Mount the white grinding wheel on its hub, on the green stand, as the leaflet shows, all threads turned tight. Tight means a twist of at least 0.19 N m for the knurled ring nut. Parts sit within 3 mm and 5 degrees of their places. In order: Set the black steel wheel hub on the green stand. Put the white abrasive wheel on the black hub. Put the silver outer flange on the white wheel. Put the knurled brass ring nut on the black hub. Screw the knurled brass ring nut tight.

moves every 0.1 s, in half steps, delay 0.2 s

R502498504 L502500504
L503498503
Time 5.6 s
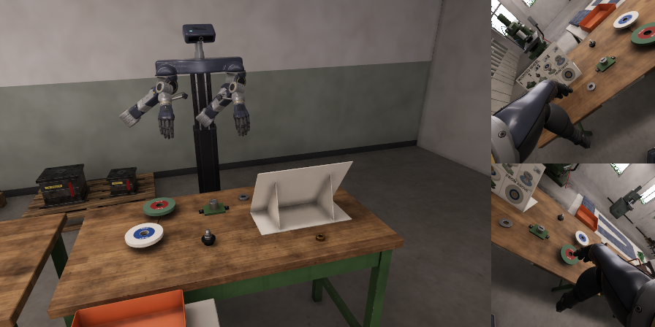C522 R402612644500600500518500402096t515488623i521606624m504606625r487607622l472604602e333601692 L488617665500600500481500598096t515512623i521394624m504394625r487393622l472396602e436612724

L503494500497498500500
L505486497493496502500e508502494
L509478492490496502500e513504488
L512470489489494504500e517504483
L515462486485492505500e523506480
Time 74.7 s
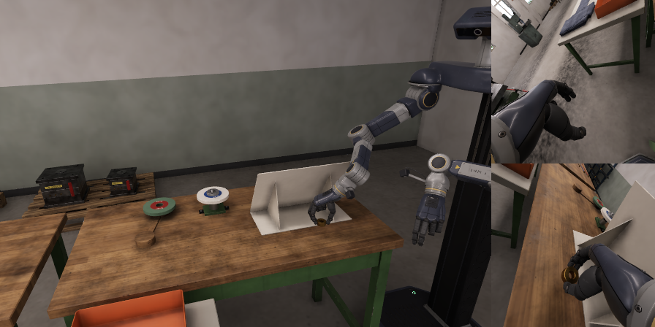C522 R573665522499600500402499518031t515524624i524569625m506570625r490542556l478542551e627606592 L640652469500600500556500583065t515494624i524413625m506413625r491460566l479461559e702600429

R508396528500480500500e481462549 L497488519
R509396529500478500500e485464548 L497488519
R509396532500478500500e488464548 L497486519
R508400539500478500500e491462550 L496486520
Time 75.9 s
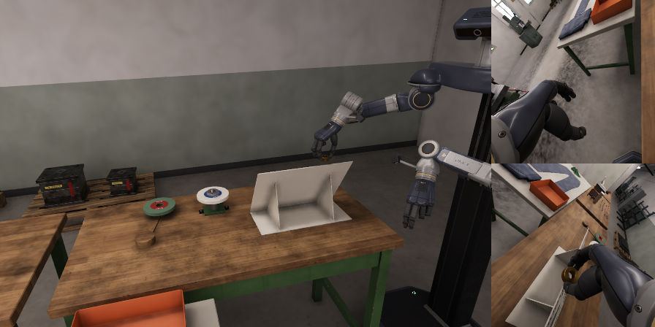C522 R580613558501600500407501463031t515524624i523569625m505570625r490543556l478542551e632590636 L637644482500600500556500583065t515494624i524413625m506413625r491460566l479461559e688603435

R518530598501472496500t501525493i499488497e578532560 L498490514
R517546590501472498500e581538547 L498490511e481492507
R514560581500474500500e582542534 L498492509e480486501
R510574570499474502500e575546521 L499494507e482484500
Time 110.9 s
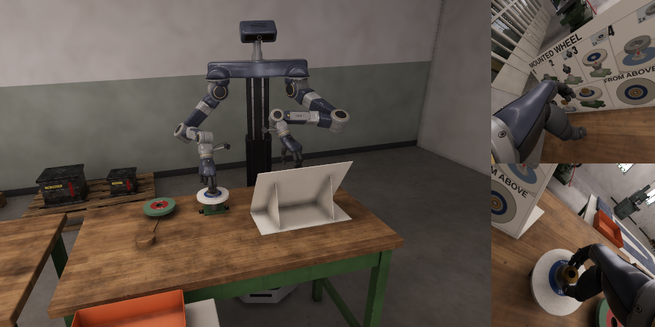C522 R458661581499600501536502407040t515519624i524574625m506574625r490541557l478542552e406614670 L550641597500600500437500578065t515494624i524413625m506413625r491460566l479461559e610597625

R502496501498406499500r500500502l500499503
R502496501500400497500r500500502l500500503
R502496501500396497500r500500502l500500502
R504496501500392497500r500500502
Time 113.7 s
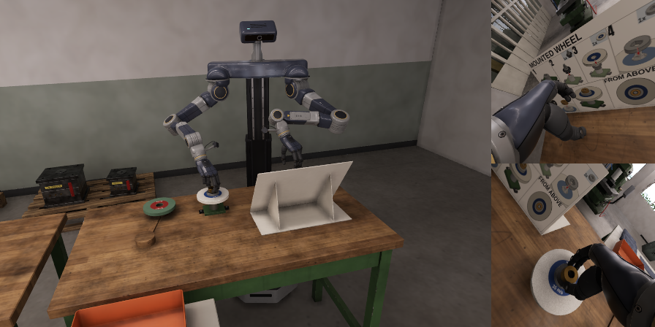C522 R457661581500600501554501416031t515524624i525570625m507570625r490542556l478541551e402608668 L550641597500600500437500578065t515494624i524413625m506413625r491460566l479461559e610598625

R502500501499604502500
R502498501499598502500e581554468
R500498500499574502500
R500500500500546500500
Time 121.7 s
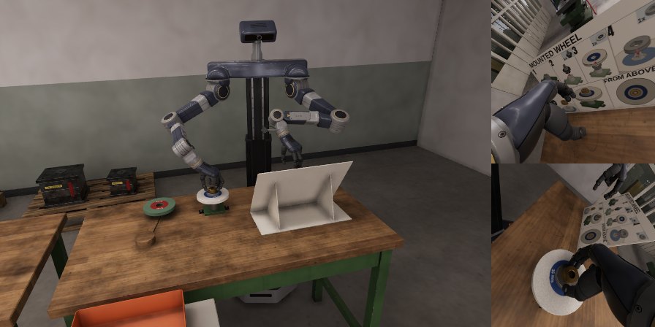C522 R457661581500600499595500530041t515519625i524575625m506575625r490540566l478539559e409597637 L550641597500600500437500578065t515494624i524413625m506413625r491460566l479461559e610597625

R502498501500414500500t500505500i500496500m500495500
R500498503500442503500t500502499i500499500m500499499
R499498504500482503500t500511497i500496499m500496498r500500498l501500499
R499500504499522502500t500517496i499493499m500494498r500500497l501500497e489500506
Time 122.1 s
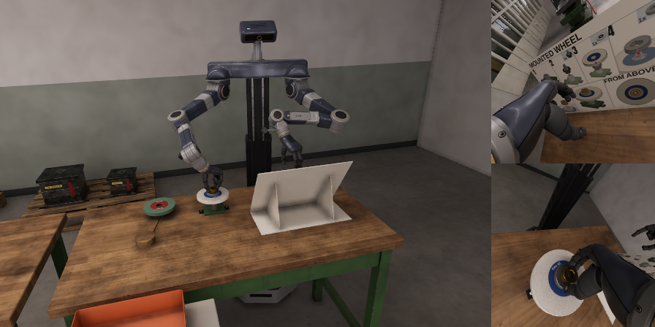C522 R458661580501600500554500584034t516522625i524572625m506571626r490540566l478539559e420592624 L550641597500600500437500578065t515494624i524413625m506413625r491460566l479461559e610597625

R499500504500562500500
R499498504500592500500t502517496m500493498r500500497l501500497e445526563
R500500503500606500500t503518495i499493498m500492497r500500497l501500497
R500500503498610499500t504520495i499491498m500490497e441534595
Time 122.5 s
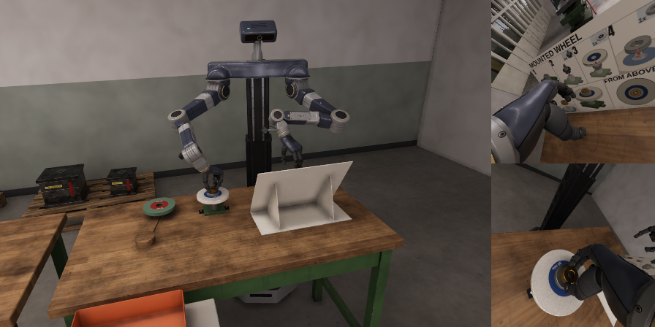C522 R458661581500600500574500567032t514524624i524571625m506571625r490540563l479539557e413594631 L550641597500600500437500578065t515494624i524413625m506413625r491460566l479461559e610597625

R500500503498612499500t504521494r500500497l500500498
R500500503500610500500l500500498e460526598
R500500503499606502500r500501497
R502500504499600502500e485526578
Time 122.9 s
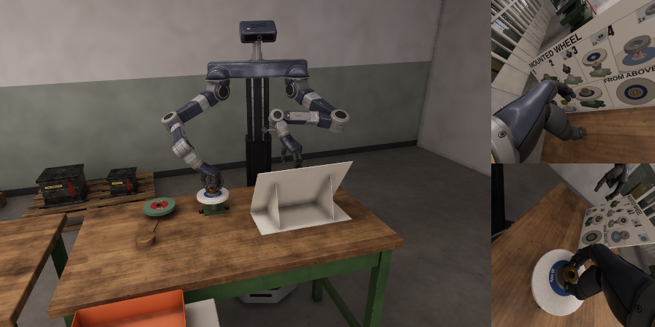C522 R457661581500600500600500492031t514524624i524571625m506571625r490540560l479539554e402601652 L550641597500600500437500578065t515494624i524413625m506413625r491460566l479461559e610597625

R502500504498596499500i498490498l500501499e503540569
R502500501498592499500
R503500503499588502500r499501499l500501499e530554539
R503500503499592502500
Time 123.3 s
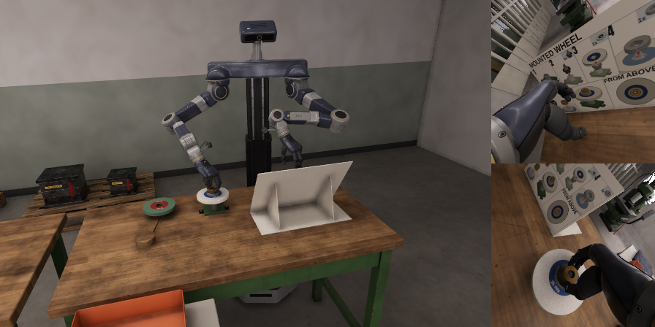C522 R457661581500600501568501427031t515525624i524571625m507571625r491541557l479540552e401608667 L550641597500600500437500578065t515494624i524413625m506413625r491460566l479461559e610597625

R502498501499598502500
R501498498499604502500t504520494r500501499l500501499
R501498498499608502500e593566475
R500498500499590502500
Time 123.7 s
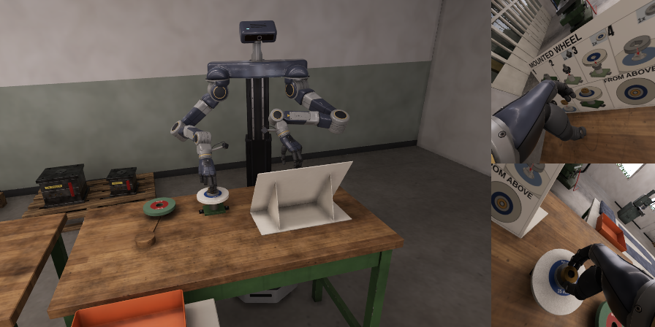C522 R458661581500600501504501400031t515524624i523571625m506570625r490542557l479540552e416624671 L550641597500600500437500578065t515494624i524413625m506413625r491460566l479461559e610598624

R499498502499562502500
R499498502499534502500
Rt508522494i499492498r500501500l500501500
hold
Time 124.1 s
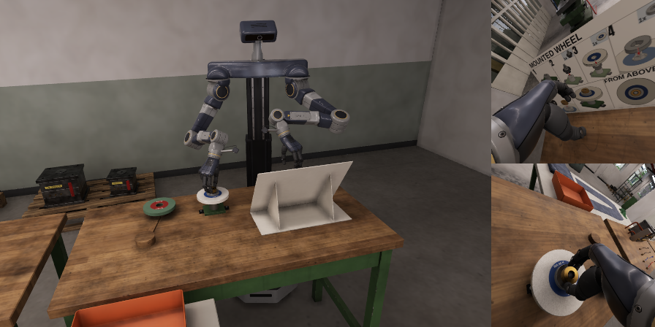C522 R458661581500600500450500414031t512524624i523570625m507570625r490542556l478541551e428630666 L550641597500600500437500578065t515494624i524413625m506413625r491460566l479461559e610597625

Rt510521495m499491497
Rt509518496i499493498m499492498
Rt503508499i499497499m500497499
R500498500500498500500t499500500i500501500m501501500
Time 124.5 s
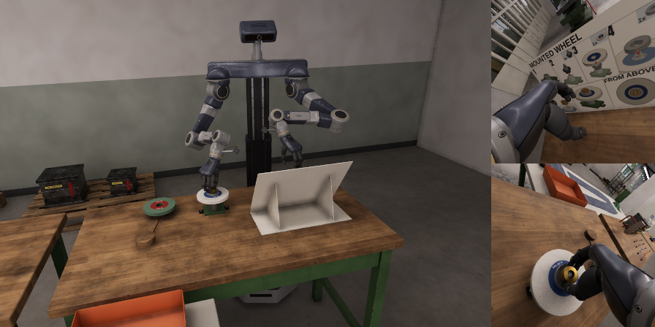C522 R458661581500600500448500415031t512524624i524570625m506570625r490543556l478542551e428631666 L550641597500600500437500578065t515494624i524413625m506413625r491460566l479461559e610597625

R500498500500496500500t500498500i500502500m501502500
R499498502500494500500t500498499i500503500m500504500
R500498503500476500500t501498499i500504500m500504500e479492508
R500500503500452500500
R500500503500438500500t500499500m500501500
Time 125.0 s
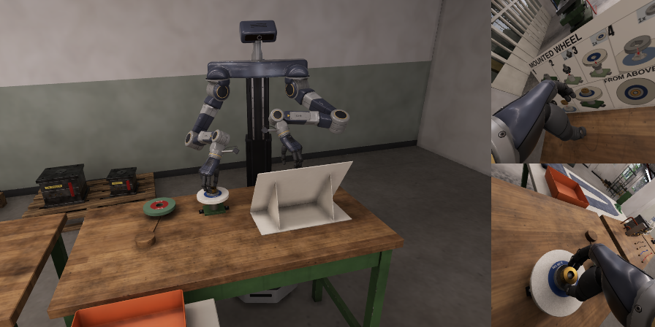C522 R458661581500600500452500412037t511520624i524572625m507573625r490543556l478542551e425630667 L550641597500600500437500578065t515494624i524413625m506413625r491460566l479461559e610598625

R500498503500438500500t503502501i500498500m499497500r500497508l501497507e447466518
R499498504500456500500t503504501i500495500m499495500r500497510l501497509
R499500502501480498500
R502500501501492498500t501505500i500496500m500495500
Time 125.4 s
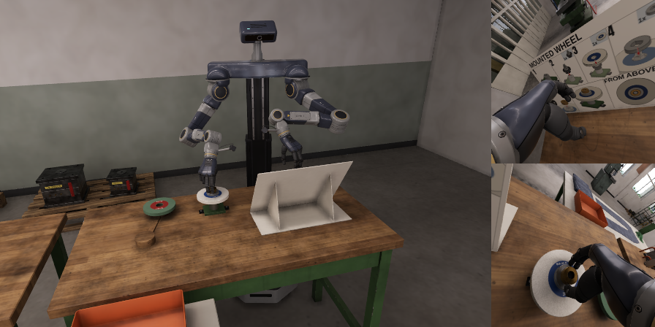C522 R458661581499600500493500400038t513520624i524574625m506573625r490541560l479540554e416624672 L550641597500600500437500578065t515494624i524413625m506413625r491460566l479461559e610597625

R502498501500498500500i499499500m500499500
R500498503498524499500t502515497i499494499m500495498r500501498l500500498
R500500503498554499500t503525493i498489497m500490496r500500497
R502500501500570500500t504527492i498488497m500488496l501500497
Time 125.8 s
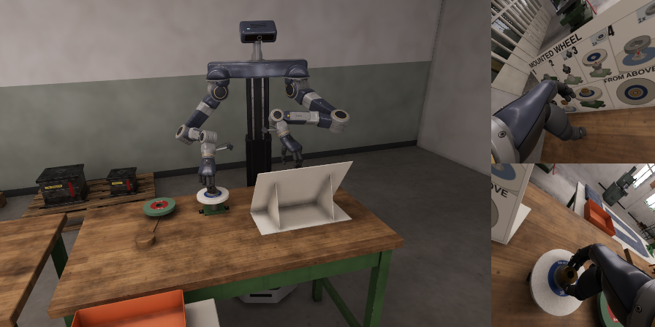C522 R457661581500600501497501400034t514522625i524571625m506570625r490540566l479539560e417625672 L550641597500600500437500578065t515494624i524413625m506413625r491460566l479461559e610598625

R503498500499572502500i498487497m500488496r500500497l501501497e554524460
R502498501499550502500t509524493r500500497
R500498503499522502500t512522494i498489497m499489496r500500497l500500498
Rt514520495i498491498m499491497r500500497l500500498
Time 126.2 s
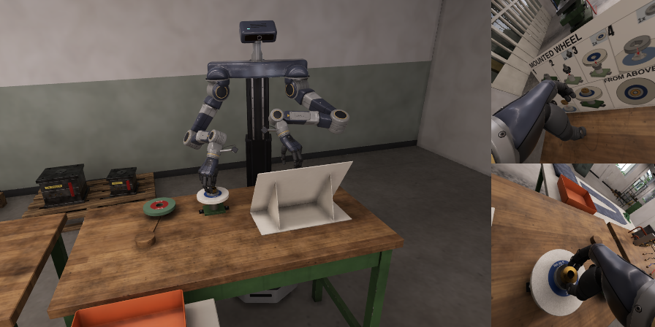C522 R458661581500600500452500412029t507524623i524569625m507569625r490540562l479540556e427630667 L550641597500600500437500578065t515494624i524413625m506413625r491460566l479461559e610597624

R502498501500502500500t514518496i498492498m499492498l500500498
Rt514516496i498493498m499493498r500501497l500501498
R502498501500500500500t514515497m500494498l500501498
Rl500501498
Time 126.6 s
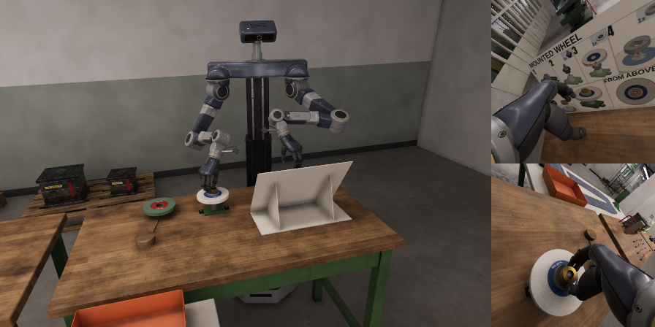C522 R457661581500600500448500415029t508525624i524569625m506568625r490540559l479540554e428631666 L550641597500600500437500578065t515494624i524413625m506413625r491460566l479461559e610597625

Rm500495499r499501499
Rl500501499
Rt511515497
Rt506507499i499496499m500498499
Rt499500500i500501500m500500499r501499500l500499500
Rt500499500i500502500m500502500
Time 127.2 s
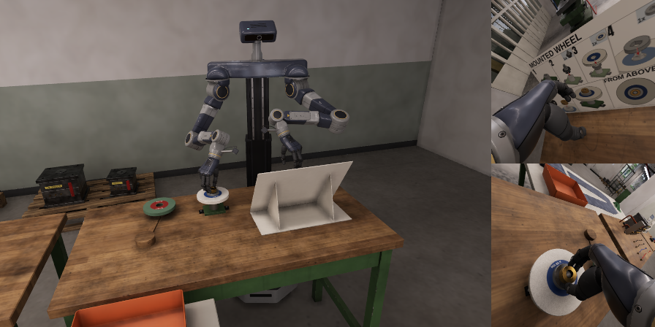C522 R457661581500600500448500415030t511524624i524570625m506567625r490542557l478542551e427630666 L550641597500600500437500578065t515494624i524413625m506413625r491460566l479461559e610597625

Rt500498500i500503500m500503500
Rt501497500i500504500m500504500
Rt502491500i500508500m500510500r500499502l501500501
Rt504491500m500510500r499501504l501499505
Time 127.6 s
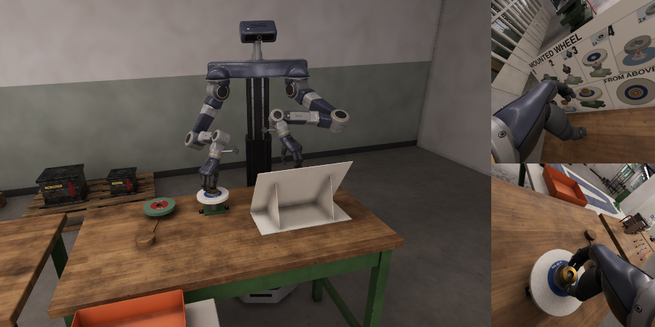C522 R458661581500600500448500415036t510521624i524573625m506571625r491541557l478541551e428630666 L550641597500600500437500578065t515494624i524413625m506413625r491460566l479461559e610597625

Rt504494500r499500505
Rl500499503
R500500503l500500502
Rr500500502l500500502
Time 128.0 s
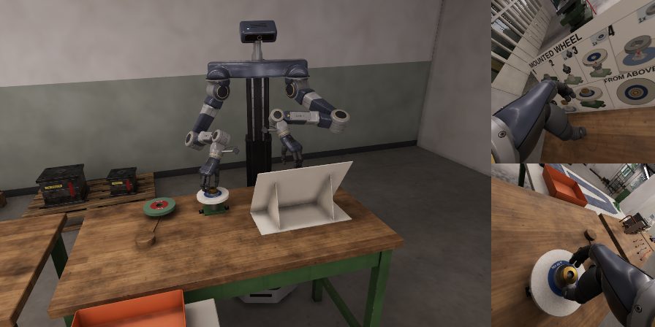C522 R458661581500600500448500415052t514513624i524580625m506580625r490541562l479540556e428630666 L550641597500600500437500578065t515494624i524413625m506413625r491460566l479461559e610597625

hold
R500486503r500500502l500500502
R502466501i500501500m500501500r500500502
R503446500t500497500i500504500m500504500r500500502
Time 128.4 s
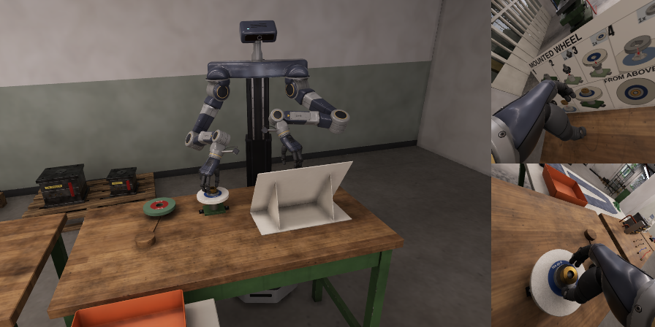C522 R458660581500600500448500415053t515513624i524580625m506581625r490540564l478540558e427630666 L550641597500600500437500578065t515494624i524413625m506413625r491460566l479461559e610597625

R502430501r500500502l501500501
R499420502e483474450
R500420503e481468446
R500432503
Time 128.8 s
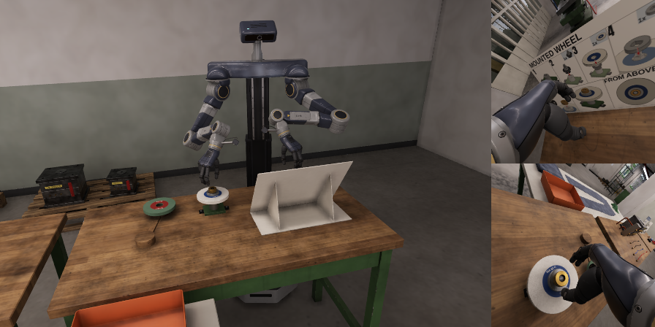C522 R458646581500600500448500415059t514510624i524583625m506584625r490540566l479540559e425627658 L550641597500600500437500578065t515494624i524413625m506413625r491460566l479461559e610598625

R500452503
R500472503
R502488501500502500500
hold
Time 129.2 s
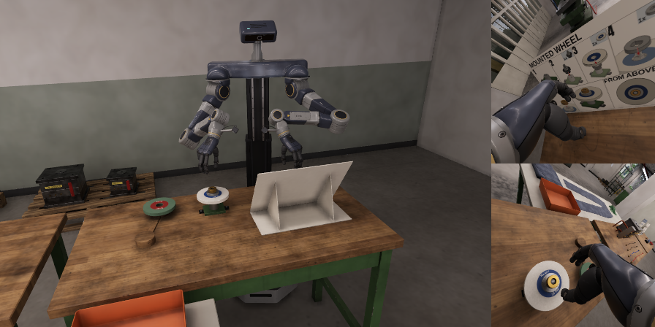C522 R458635581500600500448500415059t514510624i524584625m506584625r490540566l479540559e423623651 L550641597500600500437500578065t515494624i524413625m506413625r491460566l479461559e610598624

R499500502
Rt501502500i500499500m500499500
R500506503500494500500t501505500i500495500m500495500
R500518503500486500500
